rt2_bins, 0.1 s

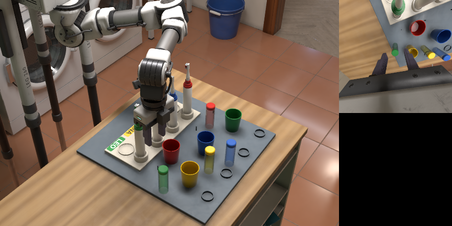R 731 -188 203, -1 0 -100, 12 99 0, 44. Base. Camera 1347 -955 1151, -45 61 -66, 81 59 -1

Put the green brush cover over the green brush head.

0 137 124 114 128 128 125 153 128 128 128
